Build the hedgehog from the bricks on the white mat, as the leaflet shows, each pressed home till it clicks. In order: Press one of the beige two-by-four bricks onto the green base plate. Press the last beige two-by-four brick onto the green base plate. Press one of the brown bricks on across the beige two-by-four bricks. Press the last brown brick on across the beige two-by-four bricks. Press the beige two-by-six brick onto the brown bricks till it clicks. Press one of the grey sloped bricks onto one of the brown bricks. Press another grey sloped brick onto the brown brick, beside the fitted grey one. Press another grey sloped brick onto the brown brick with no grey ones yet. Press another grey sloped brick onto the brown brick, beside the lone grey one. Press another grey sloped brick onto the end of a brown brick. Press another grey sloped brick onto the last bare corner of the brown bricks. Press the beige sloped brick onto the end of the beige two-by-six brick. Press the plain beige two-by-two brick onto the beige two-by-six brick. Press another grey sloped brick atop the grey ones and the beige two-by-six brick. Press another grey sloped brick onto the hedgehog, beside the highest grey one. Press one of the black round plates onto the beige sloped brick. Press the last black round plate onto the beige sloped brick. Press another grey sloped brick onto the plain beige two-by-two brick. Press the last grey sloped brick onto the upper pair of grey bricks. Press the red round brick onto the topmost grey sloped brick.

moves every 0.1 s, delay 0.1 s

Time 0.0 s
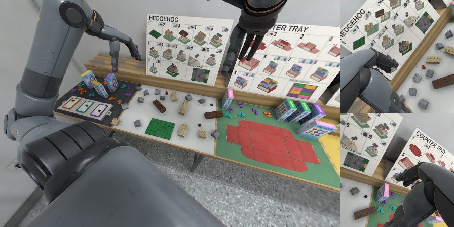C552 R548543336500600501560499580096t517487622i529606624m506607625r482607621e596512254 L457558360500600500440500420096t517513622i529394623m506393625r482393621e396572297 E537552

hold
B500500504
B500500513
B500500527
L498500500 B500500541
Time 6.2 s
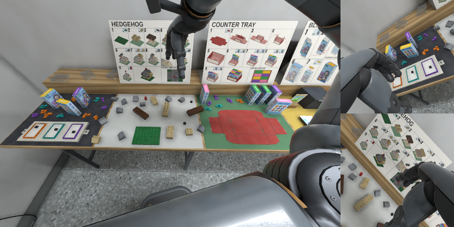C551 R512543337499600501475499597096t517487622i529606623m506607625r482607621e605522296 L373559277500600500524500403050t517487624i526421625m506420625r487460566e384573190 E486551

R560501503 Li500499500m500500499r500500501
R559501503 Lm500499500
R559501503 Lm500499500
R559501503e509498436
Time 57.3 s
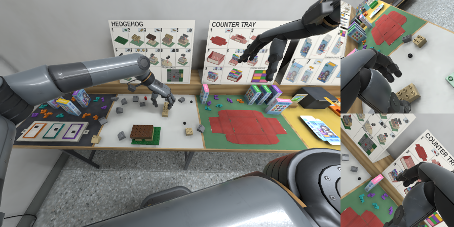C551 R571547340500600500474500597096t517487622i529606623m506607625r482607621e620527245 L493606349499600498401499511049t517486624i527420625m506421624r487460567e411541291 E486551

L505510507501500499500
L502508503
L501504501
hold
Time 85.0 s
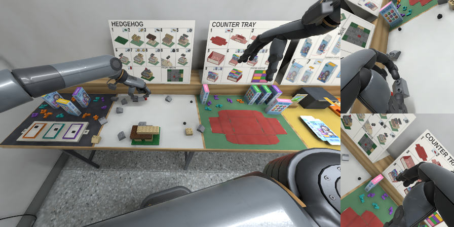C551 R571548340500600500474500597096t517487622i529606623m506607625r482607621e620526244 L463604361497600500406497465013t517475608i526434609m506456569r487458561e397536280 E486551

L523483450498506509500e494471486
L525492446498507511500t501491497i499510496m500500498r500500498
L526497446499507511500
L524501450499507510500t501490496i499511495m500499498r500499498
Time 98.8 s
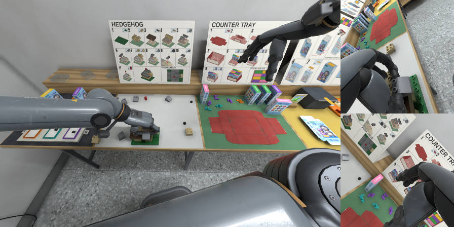C551 R571548340500600500474500597096t517487622i529606623m506607625r482607621e620527244 L476610310502600498402501480014t516475608i526434609m506455563r486457556e386523260 E486551

L500503500
L500503500
L500503500
hold
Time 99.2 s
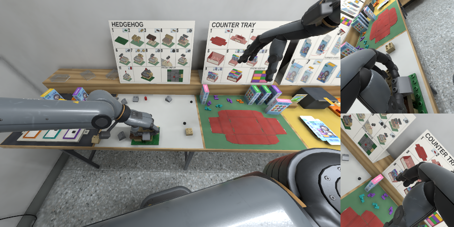C551 R571548340500600500474500597096t517487622i529606623m506607625r482607621e620527245 L476611310502600498402502480014t517475608i526434609m506455563r486457556e386524261 E486551

hold
L501501499501500500500
L502501499t503483493i499517491
hold
L501500501
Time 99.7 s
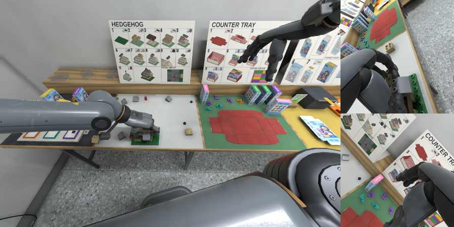C551 R571548340500600500474500597096t517487622i529606623m506607625r482607621e620527244 L476611309502600499402502480014t517475608i526434609m506455563r486457556e386523261 E486551

L500500501
L498500501
L498500500
L498500499
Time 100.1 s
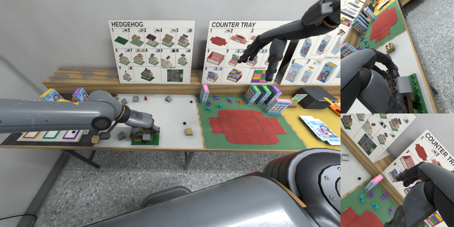C551 R571548340500600500474500597096t517487622i529606623m506607625r482607621e620527244 L476611310502600499402502480014t517475608i526433609m506455563r486457556e386524260 E486551

L499500498
L501500498
L501501499
L501501501
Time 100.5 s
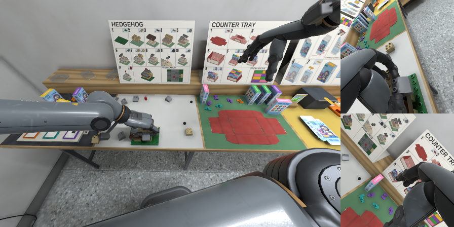C551 R571548340500600500474500597096t517487622i529606623m506607625r482607621e620527244 L476611309502600499402502480014t516475608i526434609m506455563r486457556e386524260 E486551

L501503501
L501505501498500500500
L500507501e504501506
L500507501498500500500
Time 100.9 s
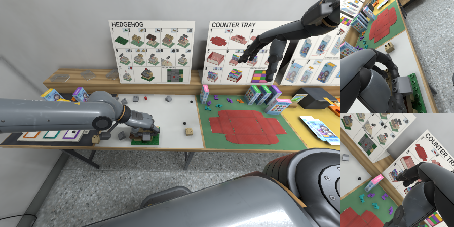C551 R571548340500600500474500597096t517487622i529606623m506607625r482607621e620527245 L476612310502600497402502480014t517475607i526434609m506455563r486457556e386524261 E486551

hold
L500507501
hold
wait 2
Rm500493500r500499500 L500506501499500500500
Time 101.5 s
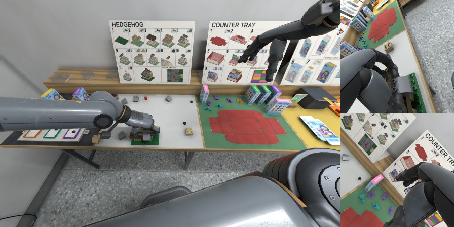C551 R571548340500600500474499597096t517487622i529606623m506607625r482607621e620527245 L476612310502600497402501480014t517475607i526433609m506455563r486457556e387524262 E486551

Rm500467495r502480501
Rm500444474r504448488
Ri500499500m500448458r505437458
Rm500471460r503457448
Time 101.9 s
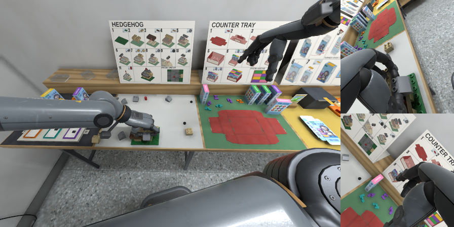C551 R571548340500600500474499597075t517487622i529606624m506553601r486556608e620527245 L476612310502600496402501480014t517475607i526433609m506455563r486457556e387524262 E486551

Rm500491477r501484460
Rm500497491
Rm500499495r500500494
Rt500503501i499492502 Lt502487496i499514494
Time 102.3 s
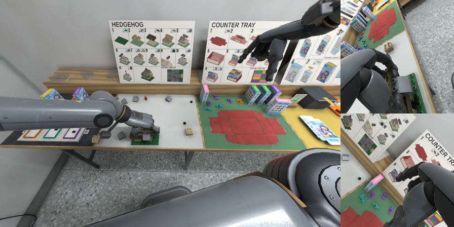C551 R571548340500600500474499597070t517487622i529605624m506543577r487540568e620527245 L476612310502600496402501480014t517475607i526433609m506455563r486457556e387524262 E486551

Rt500508502i499487502 L501503501t501496499i500505499
Rt500511501i499485498 L501500500t500501500i500499500
Rt500510501i499489495 Lt500502500
Rt500510498i499490489 Lt500503500i500498500
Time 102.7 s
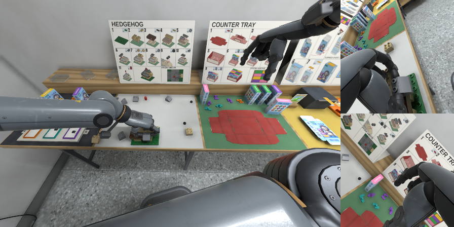C551 R571548340500600500474500597054t517496624i527590624m506544575r487540567e620527244 L476612309502600496402501480015t517476607i526432609m506455563r486457556e387524262 E486551

Rt500511492i499488486 L500500500t500503500i500498500
Rt500512486i499489489 Lt500504500i500496500
Rt500512486i500497494 L500499501
Rt500510491i500498499 L500497501t500501500m500500501
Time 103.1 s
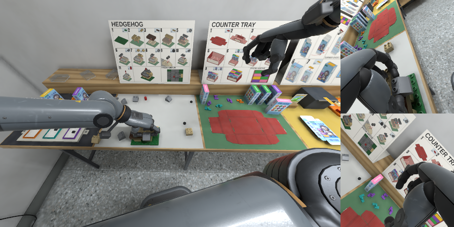C551 R571548340500600500474500597030t517513611i527575609m506544575r487540567e620527244 L476612309502600496402501480022t517481607i526429609m506455563r486457556e386524262 E486551

Rt500500502i500496500m500500499 L500489500
Rt500504503i499490498m500500497r500500498 L500481499t500499500i500499500m500501502r500501502
Rt500502498i500499500m500500499r500500499 L500473499m500501505r500501505
Rt501510494i500497498m500500499r500500499 L499466499m500500506r500501505
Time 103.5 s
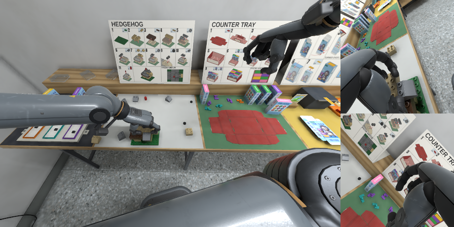C551 R571548340500600500474500597022t517518611i526569608m506544573r487540566e620527244 L476604309502600496402501480022t517480607i526428609m506456566r487458558e386522259 E486551

Rt501513493i500494497m500500497r500500497 L498457499m500500506r500501505e498486484
Rt500499499i500502501m500500501r500500501 L496449499m500500506r500501505e499484482
Rm500500502 L492443498r500501504e497486478
L488440497499498500500m500500503r500501504e496489475
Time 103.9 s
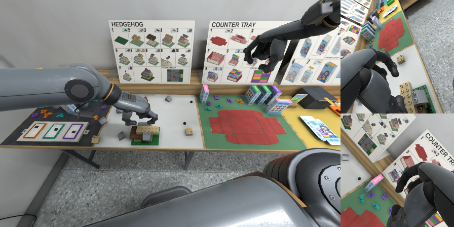C551 R571548340500600500474500597015t518525606i526569608m506544573r487540565e620527244 L475586309502600496402501480022t517480607i526427609m506456573r487459564e385517253 E486551

L480441495499494500500t501500500r500501502e495491468
L471445494500489500500e493495460
L461452491500483500500e491502452
L452460489499477500500e492508446
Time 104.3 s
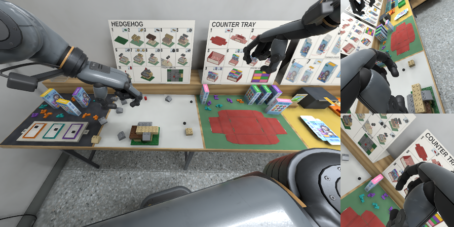C551 R571548340500600500474500597022t517519607i526573609m506544575r487540566e620527244 L464562307502600497405501468022t517480607i526427609m506456575r487460567e382513238 E486551

L445470489499472500500
L442478488500469501500
L439485487500467501500
L438490487499465501500
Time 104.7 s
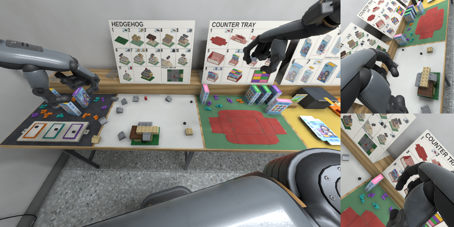C551 R571548340500600500474500597022t517519607i526573609m506544575r487540566e620527244 L441549302503600499427501432022t518480607i526427609m506456575r487460567e380520214 E486551

L437494487499464501500
L437496487499463501500
L437498488499463502500e511518469
L438501488499463502500
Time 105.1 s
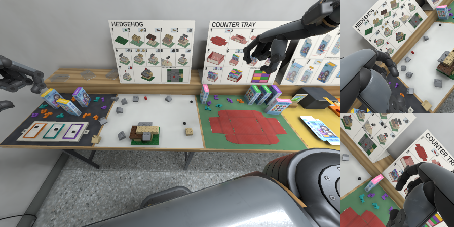C551 R571548340500600500474500597022t517519607i526573609m506544575r487540566e620527245 L414547297503600500473501404022t518480607i526427609m506456575r487460567e384529194 E486551

L443503489499466502500
L451504490499471502500
L464506493500480502500
L476507495500488501500
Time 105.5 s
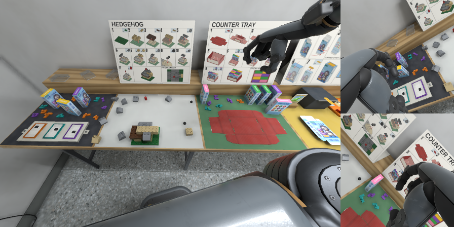C551 R571548340500600500474500597022t517519607i526573609m506544575r487540566e620527245 L390548292501600500521500402022t518480607i526427609m506456575r487460567e390533183 E486551

L487505498
hold
hold
hold
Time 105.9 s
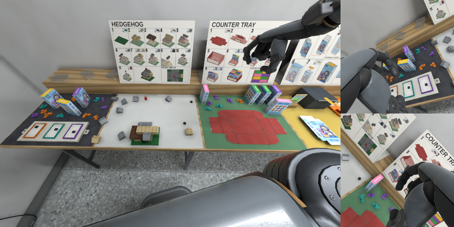C551 R571548340500600500474500597022t517519607i526573609m506544575r487540566e620527244 L387549291501600500525500403022t518480607i526427609m506456575r487460567e391533182 E486551

hold
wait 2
R497500502500501501500
R492499506500501504500
R485499510501502507500
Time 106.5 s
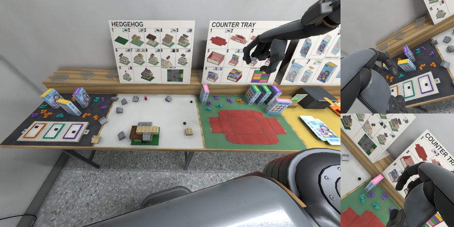C551 R570548340499600500475499597022t517519607i526573609m506544575r487540566e620526245 L387549291500600500525500403022t518480607i526427609m506456575r487460567e391533183 E486551

R480499514501503510500 L500500500
R474498517501504514500
R468497520501505518500
R462496522500506521500
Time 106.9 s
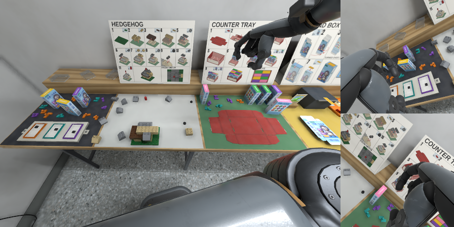C551 R561547346484599502479495598022t517519607i526573609m506544575r487540566e620525251 L387549291500600500525500403022t518480607i526427609m506456575r487460567e391533182 E486551

R457494523499507524500
R453493525497508527500
R449492526494509531500
R446490527492510534500
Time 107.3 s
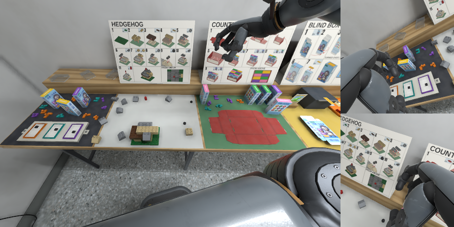C551 R538543358446584502493494600022t517519607i526573609m506544575r487540566e619524266 L387549291500600500525500403022t518480607i526427609m506456575r487460567e391533182 E486551

R446489528489511537500
R446490528486512540500
R447490529483513542500
R450492530479514544500
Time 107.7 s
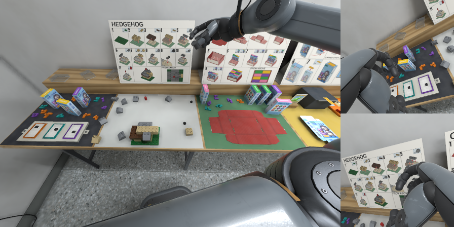C551 R513537370410543501508514599022t517519607i526573609m506544575r487540566e614525283 L387549291500600500525500403022t518480607i526427609m506456575r487460567e391533182 E486551

R454496530476514545500
R458501531473514546500
R463508531470515547500
R468517530468515547500e470515539
